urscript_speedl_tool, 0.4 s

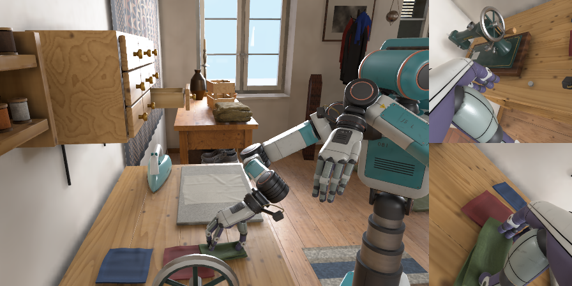R 28 542 703, -21 98 -5, -95 -21 -22, 67, tips 15 7 121, 21 88 123, 4 89 123, -12 89 119, -28 90 104. L 263 304 611, 0 100 0, 65 0 76, 93, tips 15 10 122, 21 -103 119, 4 -105 123, -13 -106 119, -28 -102 98. Camera 570, 0 31 95, 100 0 0

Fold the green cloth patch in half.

speedl(in_tool([0.001, -0.009, 0.001, 0.00, 0.00, 0.00]), a=5) # right
rq_move(72) # right
set_thumb([0.000, 0.000, 0.000]) # right
set_index([0.000, 0.000, 0.000]) # right
set_middle([0.000, 0.000, 0.000]) # right
set_ring([0.000, 0.000, 0.000]) # right
set_little([0.000, 0.000, 0.000]) # right
speedl(in_tool([0.000, 0.000, 0.000, 0.00, 0.00, 0.00]), a=5) # left
rq_move(0) # left
set_thumb([0.000, 0.000, 0.000]) # left
set_index([0.000, 0.000, 0.000]) # left
set_middle([0.000, 0.000, 0.000]) # left
set_ring([0.000, 0.000, 0.000]) # left
set_little([0.000, 0.000, 0.000]) # left
